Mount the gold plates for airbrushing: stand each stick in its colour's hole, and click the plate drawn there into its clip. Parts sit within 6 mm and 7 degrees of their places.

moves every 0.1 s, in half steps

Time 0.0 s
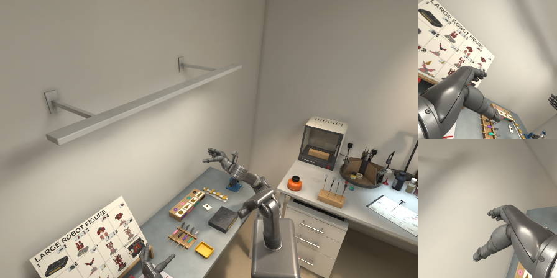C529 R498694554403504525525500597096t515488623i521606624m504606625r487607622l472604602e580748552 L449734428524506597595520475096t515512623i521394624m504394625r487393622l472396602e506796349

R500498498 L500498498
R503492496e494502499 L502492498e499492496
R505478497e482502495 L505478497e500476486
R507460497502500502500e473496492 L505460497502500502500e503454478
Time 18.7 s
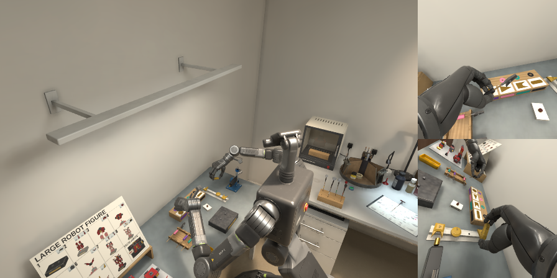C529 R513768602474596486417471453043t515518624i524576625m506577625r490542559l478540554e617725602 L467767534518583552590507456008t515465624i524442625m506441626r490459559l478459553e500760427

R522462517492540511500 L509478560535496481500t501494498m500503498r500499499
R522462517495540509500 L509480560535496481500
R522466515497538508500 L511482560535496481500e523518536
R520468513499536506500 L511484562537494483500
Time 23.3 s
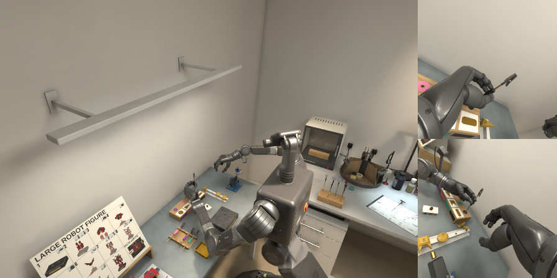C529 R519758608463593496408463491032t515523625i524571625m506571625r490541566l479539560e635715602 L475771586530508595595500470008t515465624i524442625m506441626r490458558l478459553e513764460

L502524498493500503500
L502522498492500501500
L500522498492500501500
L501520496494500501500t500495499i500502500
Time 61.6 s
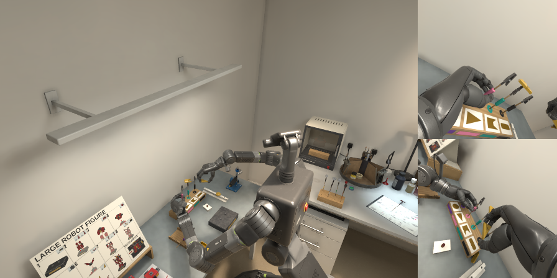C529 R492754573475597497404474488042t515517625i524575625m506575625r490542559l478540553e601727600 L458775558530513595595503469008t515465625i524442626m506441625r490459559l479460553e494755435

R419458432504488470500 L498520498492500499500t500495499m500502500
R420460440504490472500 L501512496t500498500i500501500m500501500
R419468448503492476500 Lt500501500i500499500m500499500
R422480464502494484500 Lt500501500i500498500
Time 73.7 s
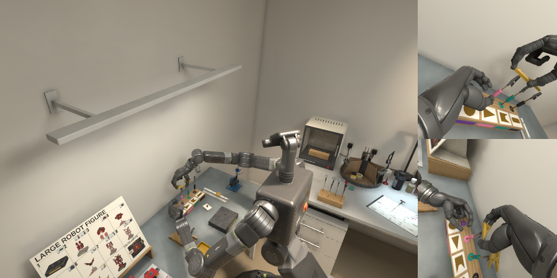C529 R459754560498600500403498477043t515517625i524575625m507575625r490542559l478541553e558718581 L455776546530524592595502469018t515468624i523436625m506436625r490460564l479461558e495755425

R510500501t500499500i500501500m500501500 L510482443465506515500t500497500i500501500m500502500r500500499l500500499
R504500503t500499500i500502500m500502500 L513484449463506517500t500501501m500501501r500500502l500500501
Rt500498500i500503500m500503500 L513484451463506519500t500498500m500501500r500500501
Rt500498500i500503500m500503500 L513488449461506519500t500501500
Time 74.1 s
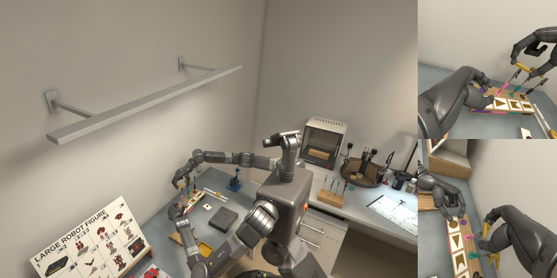C529 R459754560498600500403498477047t515515625i524577625m507578625r490542559l478541553e559719581 L457775535529550582593504465017t515468624i523437625m506437625r490460566l479461559e498756416

R502494498t500496500i500505500m500504500r500500502l500500502 L515488450463506519500
R502478498r500500503l500499504 L515490450463504519500
R504460501r499500503 L515492452463504519500
R513448506499500506500r499500503l500499504 L515492454463506519500
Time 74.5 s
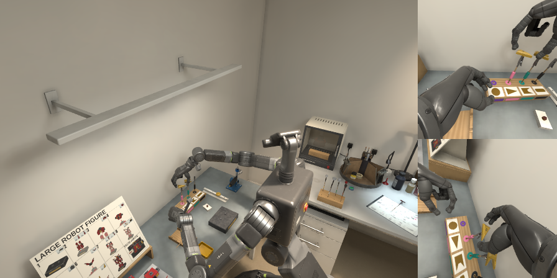C529 R459749560497600500403497477054t515512625i524582625m507581625r490542562l478540557e558717582 L460774525523572565592506461018t515469624i523437625m506437625r490460566l479461559e496752409

R525450512498500512500t500504499i500497500m500497500r500499504l501499503e530488533 L517494454463506519500e477466476
R545464521495500521500t500505499i500495500m500495500 L517494454465506521500
R562480529491500531500t500505500i500495500 L517496454465506521500
R578492536491500537500t500500501i500499500m500499500 L517498454465506521500
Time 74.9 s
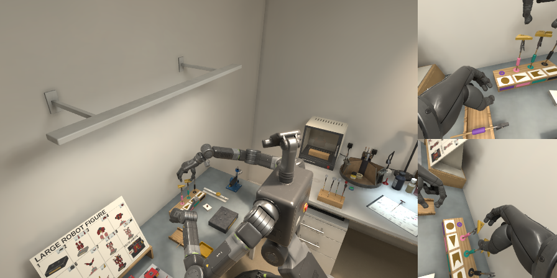C529 R467743564481598496405480478045t515517624i524577625m507576625r490541566l479539559e570719590 L462774514513588545589509455018t515469624i523437625m506437625r490460566l479461559e492746405

R587496539491500537500t500504500i499498500m500498500r500500499l500500499 L517500454463506521500
R597508542491500531500t500501500i500498500r500500501l500501500 L517502454465504521500
R604520548492500525500t500503499i500498500r500499500 L517502452464504523500
R606534548496500516500t500506499i500496499m500497499r500500498l500501498 L517506452464506523500
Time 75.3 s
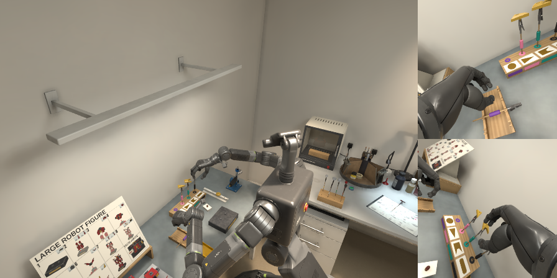C529 R486745573461592492411460479041t515519624i524575625m507575625r490540566l479539559e597728599 L464775504500598522586511450018t515469624i523437625m506437625r490460566l479461559e491742403

R601542545t500502500i500499500m500499500r499500500l500499500 L517506454466506523500
R593552544501498494500t500505500i500497500m500498500r500500499l500500499 L514518458471504520500
R587560541502498486500t500497501i500501501m500501501r500500502l500500501 L513530466475504517500
R581568538503500476500i500501500l500500501 L507538479484502510500
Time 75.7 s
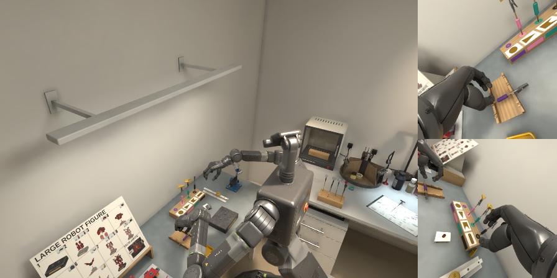C529 R505756581465593492409464478037t515522624i524573626m507574625r490540565l478539559e618727601 L466780496487599503583512445018t515469624i523437625m506437625r490460566l479461559e491742401

R576574535507500469500r500500501 L503536490491502505500
R564576532509500467500 L503526496
R551578526509500467500 L500512498
R532578517507500469500
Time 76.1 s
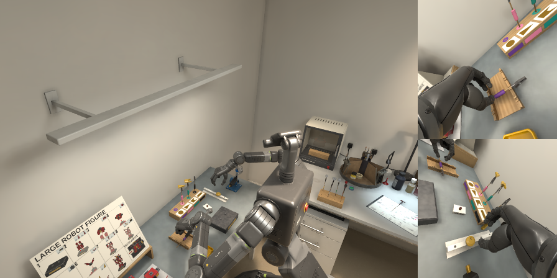C529 R518772588486599497404486478040t515519625i524574625m507574625r490540566l478539559e625726601 L467784495486599501582512444018t515469624i523437625m506437625r490460566l479461559e492743401

R517572509506500473500e476510499
R506556501505500479500
R502540500504500486500
R500522498503500492500
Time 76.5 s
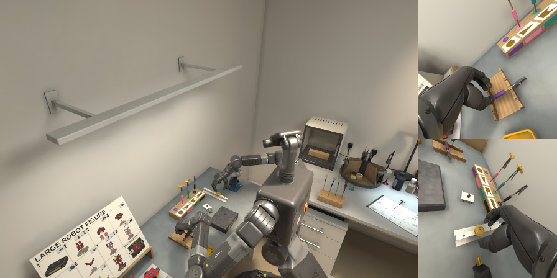C529 R519782588499600499403498477040t515519625i524574625m507574625r490540566l478539559e620728601 L467784495486599501582512445018t515469624i523437625m506437625r490460566l479461559e492743401

R500510500
hold
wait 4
L498498500
hold
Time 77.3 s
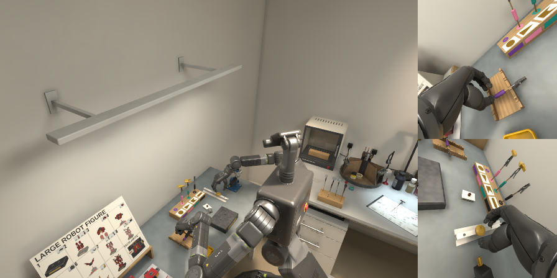C529 R519784588500600500403500477040t515519625i524574625m507574625r490540566l478539559e619728601 L467784495486599501582512445018t515469624i523437625m506437625r490460566l479461559e492743401

hold
hold
R492510497 L507512505
R487522494 L514526512502500500500e504514513
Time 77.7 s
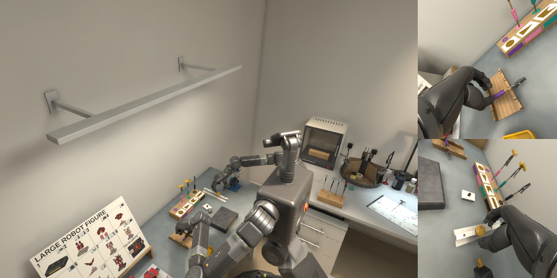C529 R518785588500600500403500477040t515519625i524574625m507574625r490540566l478539559e619729600 L467786496486599501582512445018t515469624i523437625m506437625r490460566l479461559e492744402

R489530494498500498500 L514534512
R492526497 L509530509
R496522499 L506526503
R500520500 L502524500
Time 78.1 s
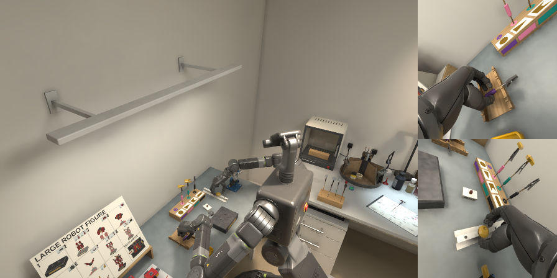C529 R517791588501600500403501477040t515519625i524574625m507574625r490540566l478539559e616732599 L469792497486599501582512445018t515469624i523437625m506437625r490460566l479461559e494747403

R502514498 L500514498
hold
hold
Rt500504500i500498500m500497500 Lt500498500i500501500m500502500
Rt500507500i500492500m500495500 Lt500496500i500503500m500504500
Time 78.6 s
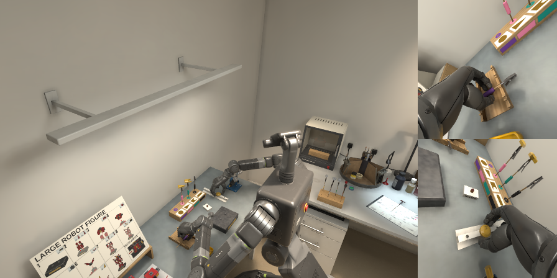C529 R517792587501600500403501477039t515520625i524574625m507574625r490540566l478539559e616732599 L469793497486599501582512445017t515469624i523437625m506437625r490460566l479461559e494747403

Ri500490500m500495500 Lm500504500
Rt500506500i500495500m500498500 Lt500496500i500504500m500504500
R500498500t500502499i499500500 Lt500496500i500504500m500504500
Rt501507498i499499499m500497499r500500499l501500499 Lt500501500m500499500
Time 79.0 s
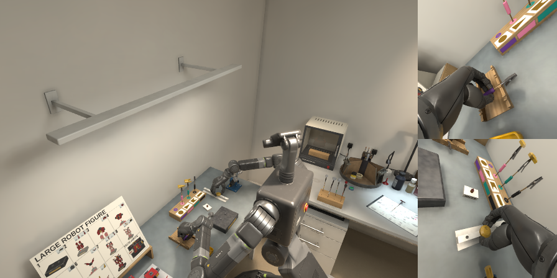C529 R517792587501600500403501477029t515525625i524568626m507570626r490540566l478539559e616732599 L469793497486599501582512445010t515465624i523441625m506441625r490460566l479461559e494747403

Ri500497499r500500497l501500497 Lt500499500i500499500m500501500
Rt500505499 Lt500494498i500501499m500503498r500500499l500500499
Rr500500497 Lr500500497l500500497
Rr500501498l500501498 Li500503499m500503499
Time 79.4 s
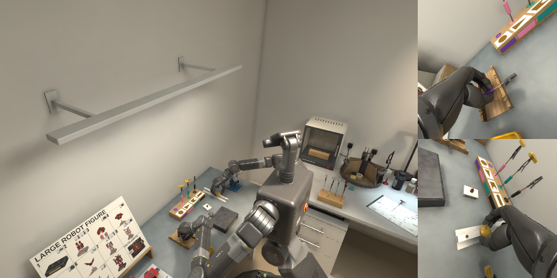C529 R517792588501600500403501477028t515526624i524568625m507570625r490540563l479539557e616732599 L469793497486599501582512445009t515464624i524441625m506441625r490460565l478461558e494747403

Rr500501498 Lr500500497
Lr500500497l501499498
Ll501499498
Lr500499498l501499498
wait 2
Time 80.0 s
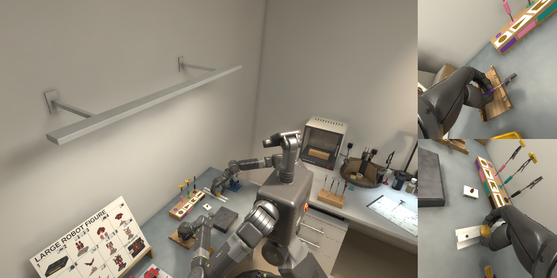C529 R517792588501600500403501477028t515526624i524568625m507570625r490541561l479540555e616732599 L469793497486599501582512445008t515464624i524441625m506441625r490459560l479459554e494747403

R500498500 Lt501495499r500499498l500500499
hold
hold
R500490500 L500480500
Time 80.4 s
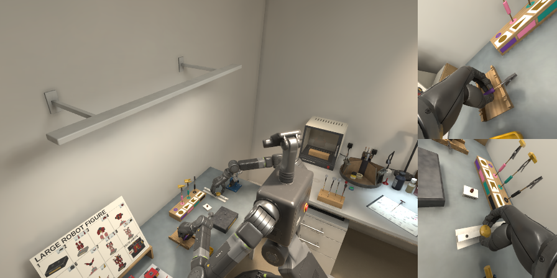C529 R517792588501600500403501477028t515526624i524568625m507570625r490541561l479540555e616732599 L469793497486599501582512445009t515465624i524441625m506441625r490458558l479459553e494747403

R500480498 L500460502502498500500
R500470498 L495440505507498495500
R500464498500500502500 L492436511514498490500
R495454495499500506500 L485442518520498485500
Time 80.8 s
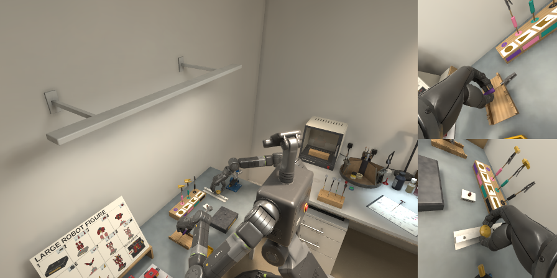C529 R517787587500600500403500477028t515526624i524568625m507570625r490541561l479540555e617731600 L468784499489599506583512446009t516465624i524441625m506441625r490458558l479460553e492745403

R491448491499502510500 L482452524527496482500e489480492
R481446481497504518500 L480460529533496479500
R472448472494504527500 L480462529536496477500
R459448460493506533500 L480466527534496477500
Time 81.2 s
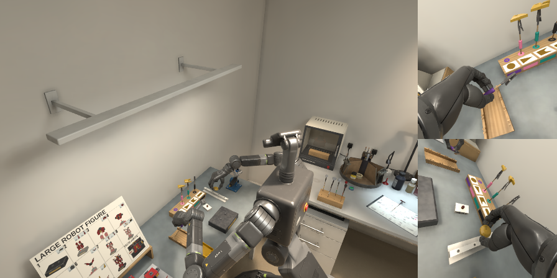C529 R512776583486599497403486480028t515526624i524568625m507570625r490541561l479540555e618729600 L464774506505596529587511451009t516465624i524441625m506441625r490458558l479460553e491742402

R452442455493508535500 L480466527533496479500
R443438445493510531500 L480470529535496479500
R440438443494510525500t501504499 L480472529535494479500
R439444445497510518500 L482476530535494479500
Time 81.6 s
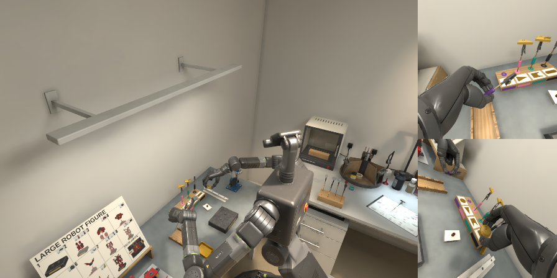C529 R499764573466594495407466487028t515526624i524568625m507570625r490541561l479540555e615734598 L461768513517585550590508456009t516465624i524441625m506441625r490458558l479460553e491742401

R446454454499510510500 L482478530535496481500
R459466464 L482480530535496481500
R473476476500504502500 L482480530537496481500
R488488488 L483482532537494481500
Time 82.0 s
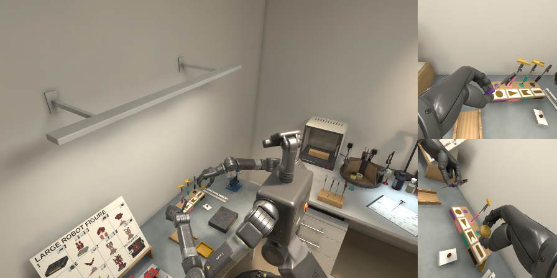C529 R492758567464593496407463491028t516525624i524568625m507570625r490541561l479540555e605738595 L457764520526567570592506460009t516465624i524441625m506441625r490458558l479460553e493745402

R497494495 L483484532537494483500e506516513
R500498498 L485486532535496483500e504514517
L484488530535496483500
L483490532537496483500
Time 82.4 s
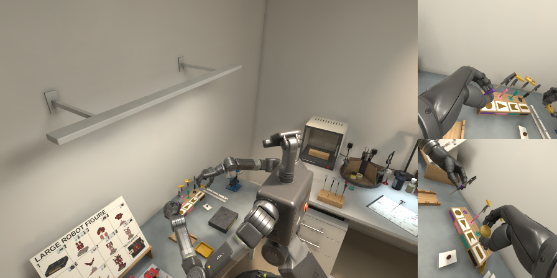C529 R491758566463593496407463491028t516525624i524568625m507570625r490541561l479540555e604738595 L454761527530545584593504464009t516465624i524441625m506441625r490458558l479460553e494748405

L483494532539496483500
L485496534539496483500
L487498534537496485500e469476522
Re501494504 L487498532530494486500e444444522
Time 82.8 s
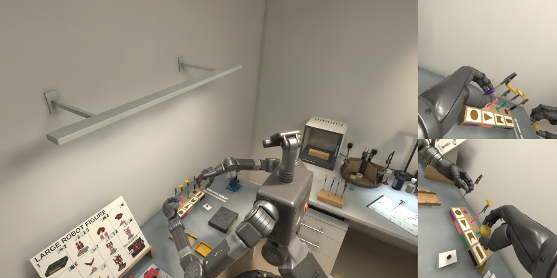C529 R491758566463593496407463491028t516525624i524568625m507570625r490541561l479540555e604739595 L451760534532519593594502467008t516465624i524441625m506441625r490458558l479460553e492748410

L482502526524494489500e442436526
R502496500 L488504529522496491500e460458537
L494516540e481490550
L499526546507500497500e492508555
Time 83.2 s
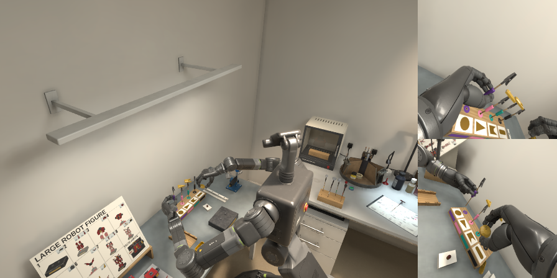C529 R491758566463593496407463491028t516525624i524568625m507570625r490541561l479540555e604737595 L448761541530506595595501470008t516465624i524441625m506441625r490458558l479460553e483739417

L501530535e498510542
L502526514e501506524
L502516502e501504510
L500508498
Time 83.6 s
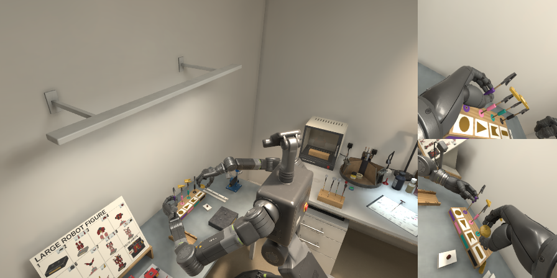C529 R491758566463593496407463491028t516525624i524568625m507570625r490541561l479540555e604737595 L448766544531505595595500469008t516465624i524441625m506441625r490458558l479460553e483740423

hold
hold
hold
L500502498t500494498i499502500
L496506497
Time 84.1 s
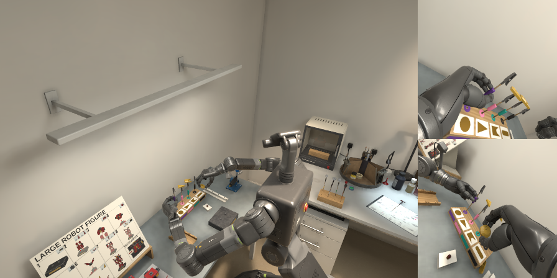C529 R491758566463593496407463491028t516525624i524568625m507570625r490541561l479540555e604738596 L448767544530505595595500470008t516465624i524441625m506441625r490458558l479460553e483741423

L496510497
L500510498
L502512498
L502512498
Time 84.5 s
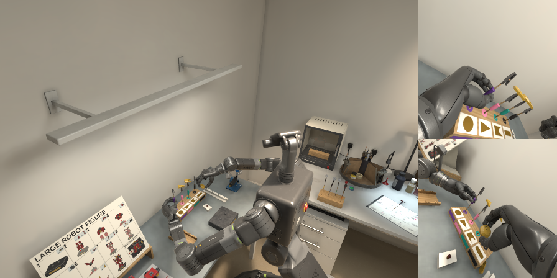C529 R491758566463593496407463491028t516525624i524568625m507570625r490541561l479540555e604738596 L447769544530505595595500470008t515464624i523441626m506441625r490458558l479460553e482740424

hold
hold
hold
L502492498
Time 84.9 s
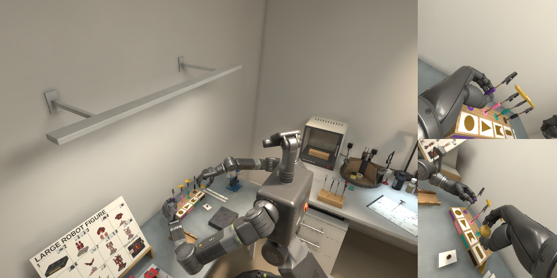C529 R491758566463593496407463491028t516525624i524568625m507570625r490541561l479540555e604738596 L448770544530505595595500469008t516464624i523440626m506441625r490458558l479460553e482741425

L502484498
L502482498
L502486500
hold
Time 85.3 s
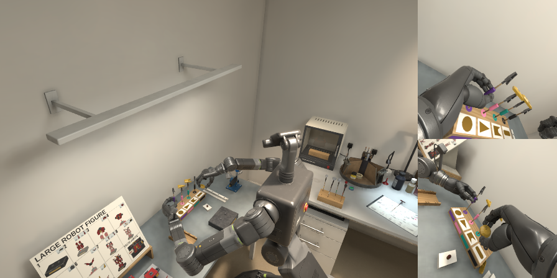C529 R491758566463593496407463491028t516525624i524568625m507570625r490541561l479540555e604738596 L448768544530505595595500470008t516464624i523440626m506441625r490458558l479460553e482740424

hold
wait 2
Lt499495499
L502496498
hold
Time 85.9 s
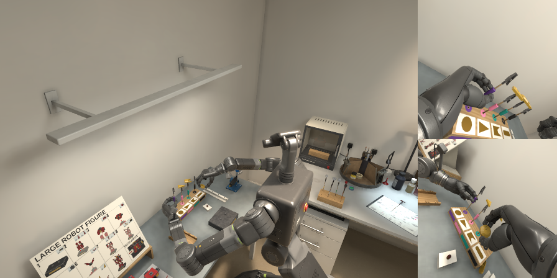C529 R491758566463593496407463491028t516525624i524568625m507570625r490541561l479540555e604738596 L448768544530505595595500469008t515464624i523441626m506441625r490458558l479460553e482740424

hold
hold
L504500503
L503504505
L503508505
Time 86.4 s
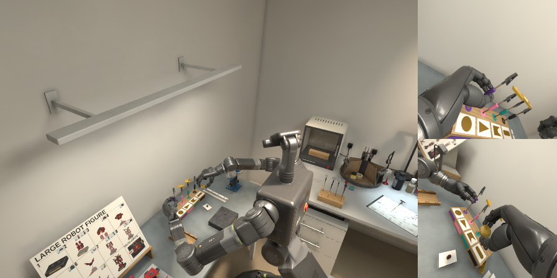C529 R491758566463593496407463491028t516525624i524568625m507570625r490541561l479540555e604738596 L448768545530505595595500469008t515464624i523441625m506441625r490458558l479460553e483741424

L502510502
L502510500
L500510498
hold
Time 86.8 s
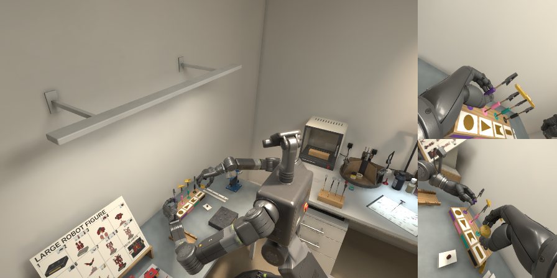C529 R491758566463593496407463491028t516525624i524568625m507570625r490541561l479540555e604738596 L448771545530505595595500469008t515464624i523441626m506441625r490458558l479460553e483741425

L500502498
hold
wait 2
R486490486503498494500 L502506498495500503500
R470480471504496488500 L504516499493500505500
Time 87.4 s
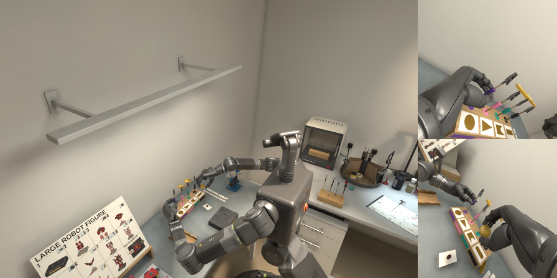C529 R491758566464593496407464491028t516525624i524568625m507569625r490541561l479540555e603737595 L448772545530506595595501469008t515464624i523441626m506441625r490458558l479460553e483741426

R448468454503494478500 L502522498491500505500
R433464446504492472500 L502524498491500505500
R422456436507490469500 L502522498491500507500
R421456434507490469500t500505499r500501499 L505520497491500505500t499496499i500502499
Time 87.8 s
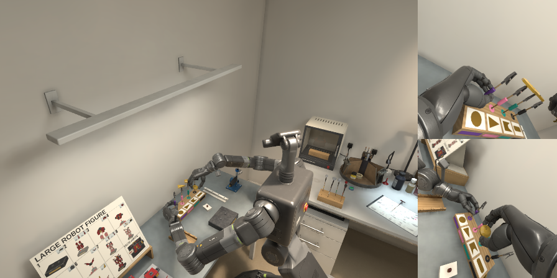C529 R478752556481598497403481485028t516525624i524568625m507569625r490541561l479540555e580731591 L448777545530513594595502469008t515464624i523441625m506441626r490458558l479460553e484743426

R420460440506492473500i499497499 Lt500499500i500501500m500501500
R422468450505492477500l500500499 L502502498498500502500t500501500i500499500m500499500
R426480467504494484500t500506499m500497499 Lt500501500i500498500m500498500
R428492483501498492500r500500499 Lt500502500i500498500m500498500
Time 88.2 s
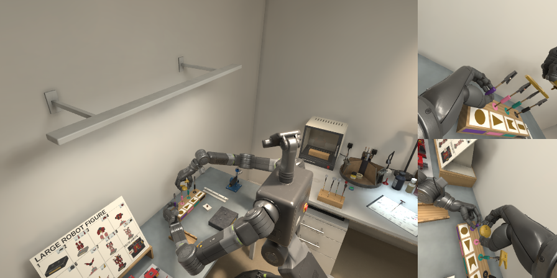C529 R463746546499600500402499479028t515525624i524568625m507569625r490542560l479540554e557720579 L448779544530516594595503469011t515466625i523440625m506440626r490458558l479460553e484743426

R430502496500500498500 Lt500502500i500497500m500497500
R437506503r499500499l500501499 Lt500506500i500495500m500495500r500500502l500500501
R455512504 Li500496500r500501504l500502503
R477520503 Lr500501504l501502503
